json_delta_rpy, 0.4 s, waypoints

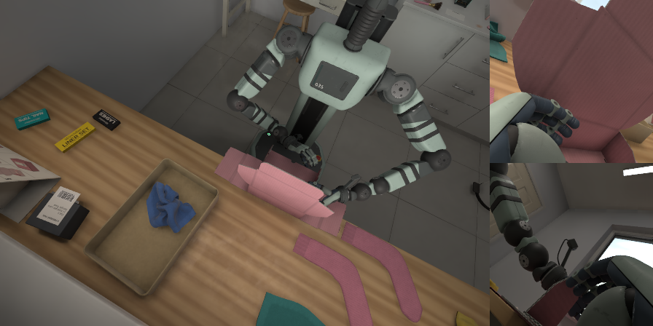R 327 83 764, 48 79 -37, 20 31 93, 58, tips 12 4 105, 17 75 105, 3 75 105, -11 75 102. L 483 100 838, -5 -99 -9, -100 5 6, 44, tips 13 -11 105, 18 -67 105, 4 -67 105, -10 -67 101. Base. Camera 915 -48 1664, -44 -11 -89, -45 88 11

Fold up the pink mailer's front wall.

{"right": {"position": {"x": 22.5, "y": 8.6, "z": 6.4}, "rotation": {"roll": 0.0, "pitch": 0.1, "yaw": 0.0}, "grip": 0.78, "thumb": {"thumb_x": 0.0, "thumb_y": -3.0, "thumb_z": 0.0}, "index": {"index_x": 0.0, "index_y": 3.0, "index_z": 0.0}, "middle": {"middle_x": 0.0, "middle_y": 3.0, "middle_z": 0.0}, "ring": {"ring_x": 0.0, "ring_y": 3.0, "ring_z": 0.0}}, "left": {"position": {"x": 1.9, "y": 1.4, "z": -9.7}, "rotation": {"roll": -0.3, "pitch": 1.7, "yaw": -0.1}, "thumb": {"thumb_x": 0.1, "thumb_y": 0.2, "thumb_z": 0.0}, "index": {"index_x": -0.1, "index_y": 0.1, "index_z": 0.2}, "middle": {"middle_x": 0.0, "middle_y": -0.1, "middle_z": 0.0}, "ring": {"ring_x": -5.0, "ring_y": -5.9, "ring_z": 0.1}}, "base": {"forward": 0.1, "left": -0.1, "turn_left": 0.0}}
